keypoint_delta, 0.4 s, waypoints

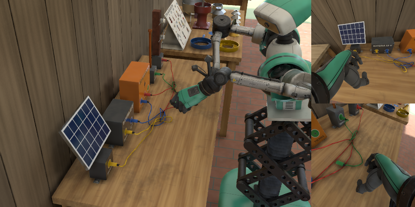R 202 948 1547, -42 89 -16, 9 21 97, 32, tips 16 13 113, 16 77 108, 6 44 75, -10 40 66, -22 39 60. L 112 729 1138, -8 91 42, 98 -1 20, 15, tips 17 -26 107, 17 -68 107, 6 -43 74, -10 -40 66, -21 -39 60. Base. Camera 1807, 0 53 85, 100 0 0

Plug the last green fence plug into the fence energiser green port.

R479499485500510544505497517t500511493i501490498m500500499r500500499l500500500 L499501500497500499505500500t500500500i500500500r500499500l500500500 B500500500
